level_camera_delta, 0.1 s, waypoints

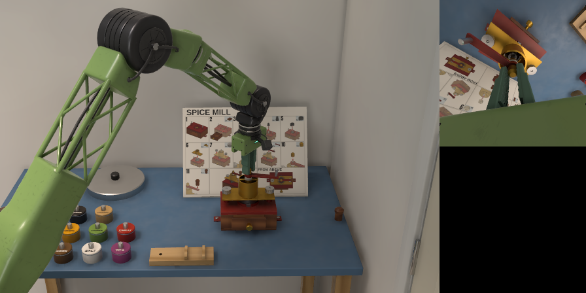R 81 832 1440, 0 100 1, -64 0 -77, 16. Base. Camera 1002, 0 46 89, 100 1 0

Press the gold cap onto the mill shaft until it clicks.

R500512500500501500484 B500500500
